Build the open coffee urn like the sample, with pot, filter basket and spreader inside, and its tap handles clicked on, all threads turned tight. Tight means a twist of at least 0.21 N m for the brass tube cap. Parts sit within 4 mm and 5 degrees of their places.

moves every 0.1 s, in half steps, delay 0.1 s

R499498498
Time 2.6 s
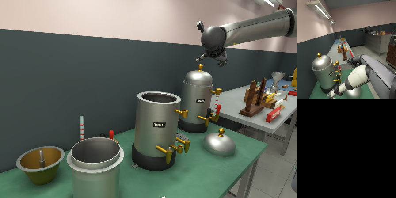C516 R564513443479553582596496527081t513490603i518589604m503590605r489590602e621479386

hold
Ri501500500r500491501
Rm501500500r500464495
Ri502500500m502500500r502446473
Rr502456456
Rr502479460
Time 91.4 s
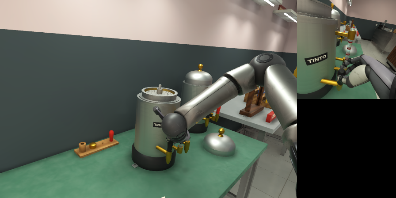C516 R531586409470578555587499549015t514523605i525552606m502551605r491536547e583512377

R499478503t500498499i502503499m499504500
R501452502t501498499i501504499m499505500
R500426500t500492499i499512499m501511500r500499504e536480487
R501410497t499493500i498510500m502509501r500498505e539478484
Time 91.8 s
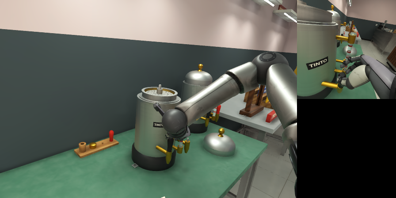C516 R531582410470578556587499549023t514520604i526555605m501555604r491536547e585511377

R498396496t499496501i496507501m503506501r500498506e539474479
R498388496i496502500m503502500r500499505e535470477
R490392489499500498500t499501500i496500500m502501500
R479410479496500497500r500500502
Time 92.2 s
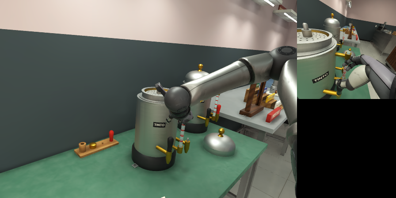C516 R531565409470578555587499549036t513514605i522564605m504563605r492534554e591506374

R463454464491500495500m501501500
R453496456488500493500r500500501
R456530459488500493500
R466542470488500494500
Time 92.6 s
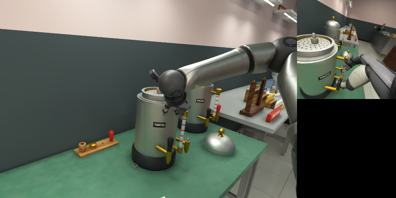C516 R525558404472581551587499549036t513515604i520564605m505564605r492534555e588501370

R481534483
hold
hold
hold
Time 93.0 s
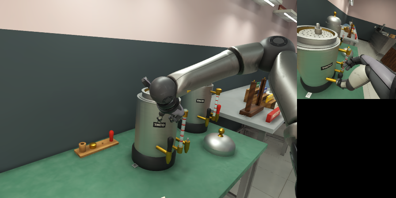C516 R522563401474584548587499549036t513515604i520564605m505564605r492534556e581501371

hold
B504498504
B515493517
B529487534
B542482550
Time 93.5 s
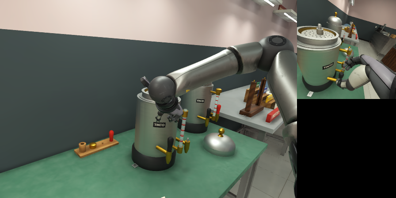C516 R519562401473583548586500550036t513515604i520564605m505564605r492534556e578501373

B550479558
B552479559
B546481553
B534485541
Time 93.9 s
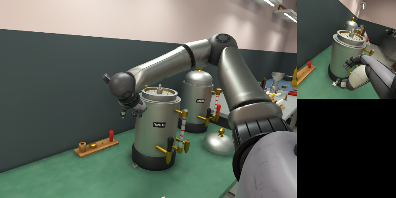C516 R485563407466584543578499563036t513515604i520564605m505564605r492534556e549501387

B519491524
hold
hold
hold
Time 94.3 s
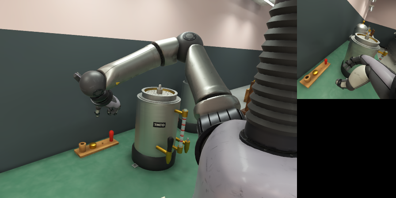C516 R467563407463584540572499569036t513515604i520564605m505564605r492534556e533501393

hold
hold
hold
hold
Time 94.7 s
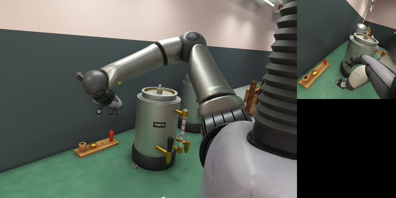C516 R468563407463584540572499569036t513515604i520564605m505564605r492534556e533501392

hold
R500510518
R497522541499500498500
R493536565
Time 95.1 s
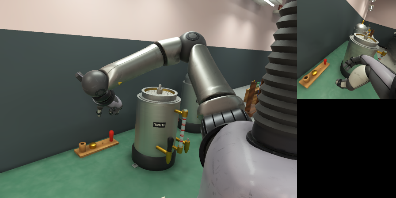C516 R468563407463584540572499569036t513515604i520564605m505564605r492534556e533501393

R494548580496500497500
R493558592496500497500
R493564601496500497500
R491568606496498497500
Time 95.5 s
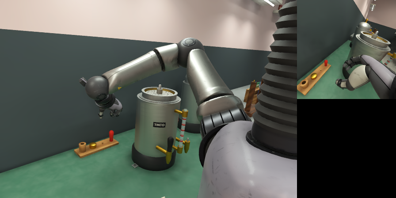C516 R467571420464585538572500569036t513515604i520564605m505564605r492534556e533506396

R490570609496498497500
R491570611496498497500
R492572610496500497500
R491570611498500496500
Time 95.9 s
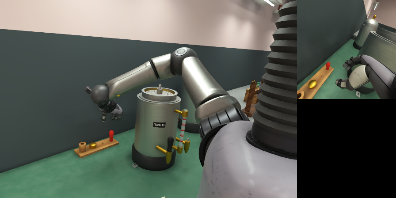C516 R465583438465587536572500569036t513515604i520564605m505564605r492534556e530513400

R492570608498500496500
R491564602498498496500
R493556592496498497500
R492544577
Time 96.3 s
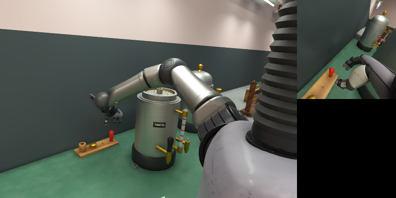C516 R464595457468588534572499569036t513515604i520564605m505564605r492534556e523522401

R493532561
R496520537500500500500
R498508519
hold
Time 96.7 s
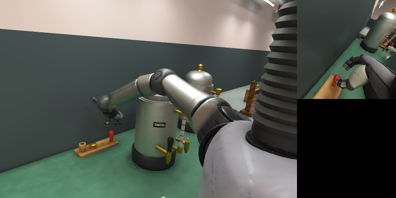C516 R463602469468589533572500570036t513515604i520564605m505564605r492534556e517531401

hold
hold
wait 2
R499510498
R496524497
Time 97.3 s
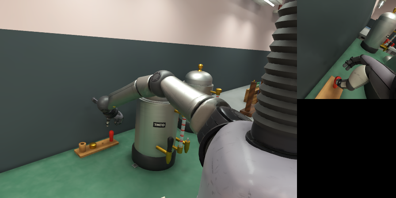C516 R463603469468589533572500570036t513515604i520564605m505564605r492534556e517531400

R496538497
R498540496
R501538497498500501500
R501532497
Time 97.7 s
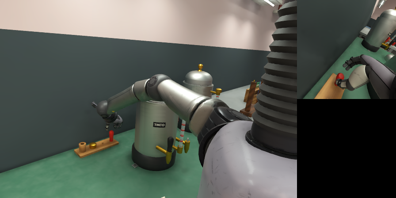C516 R462609469468589533572500570036t513515604i520564605m505564605r492534556e514535400

R501526497
R501520497
R501512497
hold
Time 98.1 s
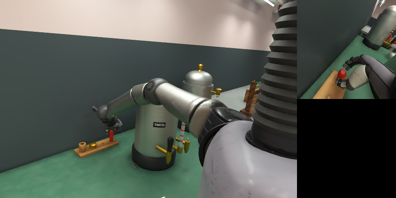C516 R462614469468589532572501570036t513515604i520564605m505564605r492534556e513538399

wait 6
R502498499
hold
hold
Rt500505500i500495500m500495500
hold
Ri500495500
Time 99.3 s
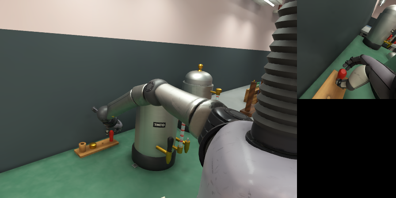C516 R462614469468589532572501570035t513516604i520563605m505563605r492534556e513539399

Rt500504500i500495500m500495500
Ri500495500m500495500
Rt500503500i500495500m500495500
Rt500503500i500495500m500495500
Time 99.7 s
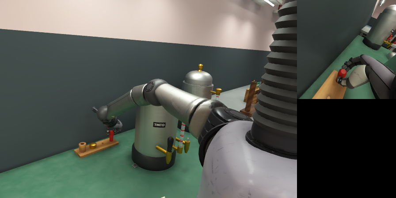C516 R462614469468589532572501570023t513521604i520556605m505557605r492534556e513539399

Rt500499500i500499500m500495500
Rt499500500i500499500m500499500
Rt500505499i499497499m500499499r500500499
Rt501510498i499495499m500498499r500500497
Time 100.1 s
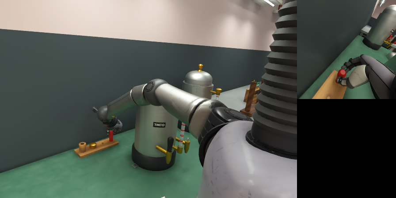C516 R462614469468589532572501570021t513520605i520554606m505553606r492534556e513539399

Rt501507499i499497499m500498499
R501490497t501507499i500496499
R501476497m500497499r500500498
R502460499502498499500r500500498
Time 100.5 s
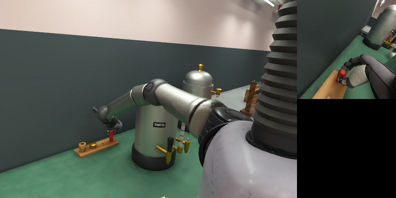C516 R462614469468589532572501570019t513522604i520554606m505553605r492534553e513539399

R502446499r500500498
R501432497500492500500r500501498
R501420497500486500500i499495499
R502404499500478500500t501507498r500501498
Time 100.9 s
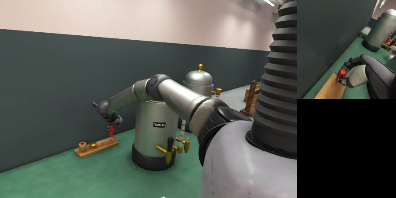C516 R462606469468589532571500571019t513522605i521553606m505553605r492534550e515534400

R499388498500472500500
R499374498500468500500t501508498r500501499
R496368497500466500500r500501499
R496366497500466500500
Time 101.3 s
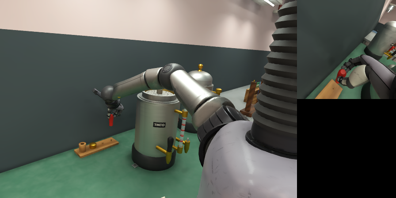C516 R462589469464589527560500580019t513522604i521553606m505553605r491535549e526524402

R492366497500464500500
R491372495500466500500
R488382494500470500500r500500499
R486398493500474500500t501509498i499495498
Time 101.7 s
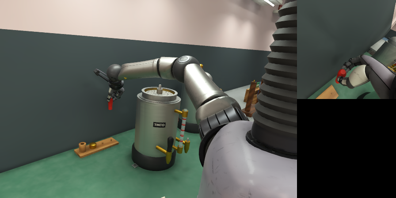C516 R461567469459589518542500591018t513522604i521553606m505553605r491536548e535518403

R483416493500478500500
R485442492500484500500
R490466494
hold
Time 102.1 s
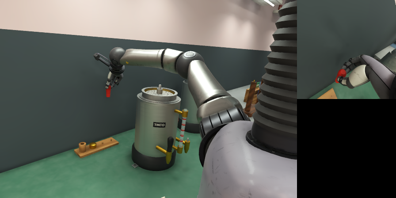C516 R458552468457589512529501596018t513522604i520553605m505553605r491536547e537515402

hold
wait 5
R499498498
hold
hold
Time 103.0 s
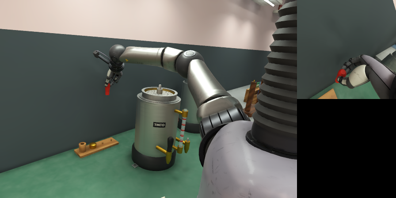C516 R458550468457589512528501596018t513522604i520553605m505553605r491536547e536514401

hold
B499500499
B494499492
B485497479
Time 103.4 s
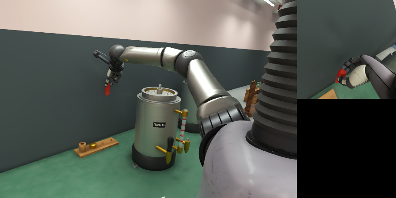C516 R458551468457589512528501596018t513522604i520553605m505553605r491536547e536514401

B474495464
R512496497501500502500 B464493450
R509496496 B456492439
B450491431
